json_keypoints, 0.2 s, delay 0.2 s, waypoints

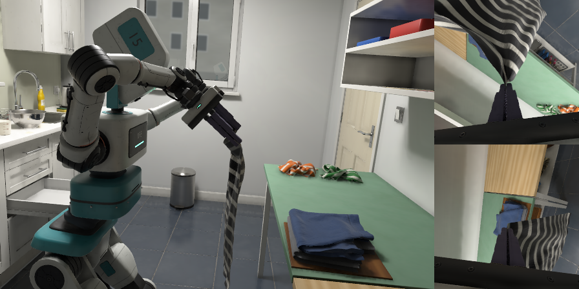R 483 -130 1157, 77 2 -64, -64 -2 -77, 2. L 475 147 1158, 77 2 -64, -47 70 -54, 3. Base. Camera 492 -1147 1353, -6 98 -20, 99 8 7
{"right": {"points": [390.9, -132.8, 1234.6, 489.8, -130.3, 1165.8, 475.7, -130.7, 1149.0]}, "left": {"points": [382.7, 144.2, 1235.1, 469.4, 154.9, 1152.0, 480.0, 139.2, 1164.1]}, "base": [0.0, 0.0, 0.000]}

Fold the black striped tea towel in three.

{"right": {"points": [390.2, -132.7, 1234.9, 488.5, -130.2, 1165.5, 475.7, -130.5, 1150.2]}, "left": {"points": [382.5, 146.0, 1235.1, 469.7, 155.8, 1152.6, 479.2, 141.9, 1163.4]}, "base": [0.0, 0.0, 0.139]}
